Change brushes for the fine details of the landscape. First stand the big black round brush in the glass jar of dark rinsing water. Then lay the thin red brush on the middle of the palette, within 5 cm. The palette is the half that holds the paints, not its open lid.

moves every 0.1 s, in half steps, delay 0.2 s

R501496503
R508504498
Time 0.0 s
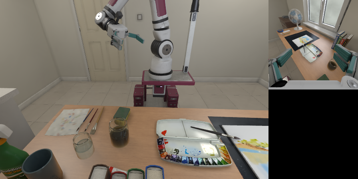C529 R496528402562536430426496433120e524453467

R518514492501498503500
R535530483504496505500
R551548474508494507500
R564560467508492509500
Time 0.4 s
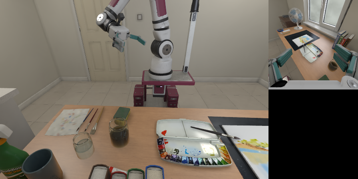C529 R499532400562538431427496432120e524453466

R570566466510492510500
R570566466510492510500
R570566466508492509500
R571568464508492509500
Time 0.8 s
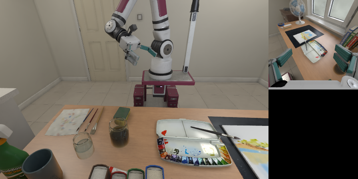C529 R514546391564547438432496427120e524453463

R571568464510492510500
R571568464510494510500
R571568464508494511500
R571568464508492511500
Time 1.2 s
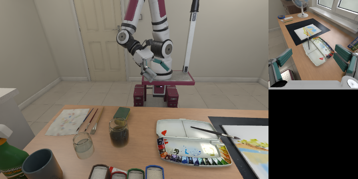C529 R527560384564554445437497423120e521455457

R568566465510492510500
R568564465510492510500
R569566463508492509500
R569566463508494511500
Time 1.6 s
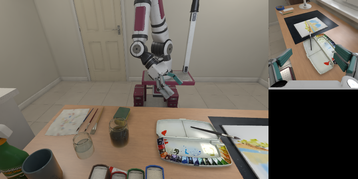C529 R545577374563563454442498418120e516460440

R565562466508494511500e493538427
R555548471507494508500e495534440
R537534479504496505500e501526457
R519516487
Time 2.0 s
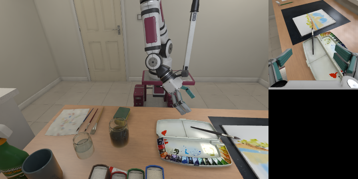C529 R558591367561570462447500415120e514468425

R506504497
hold
hold
hold
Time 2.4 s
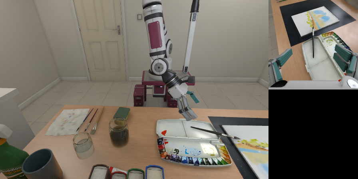C529 R561594365561570463448500415120e515470422

hold
hold
R499494502
R499492502
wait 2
R502498501502500501491
